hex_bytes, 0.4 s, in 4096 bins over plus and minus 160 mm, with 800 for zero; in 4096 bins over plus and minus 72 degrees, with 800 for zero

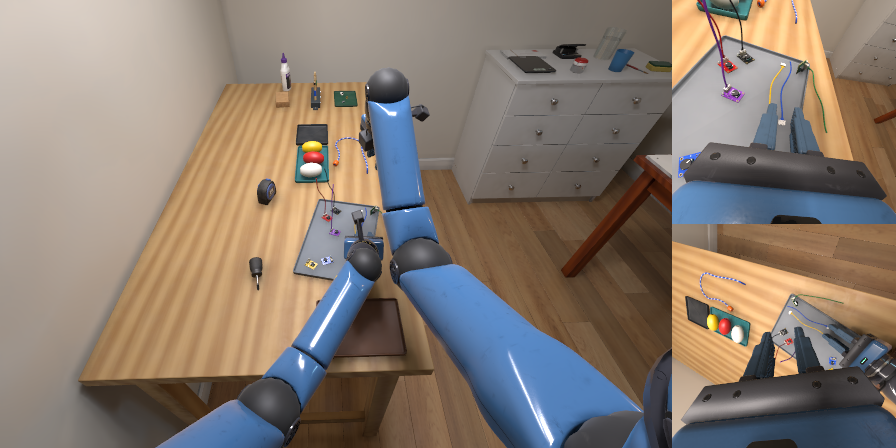R 100 452 666, 4 92 40, 45 34 -82, 30. L 76 665 596, 8 54 84, 100 -4 -7, 22. Camera 707, 0 72 70, 100 0 0

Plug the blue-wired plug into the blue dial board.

800800800800800800AE97E280F82B809807832C46
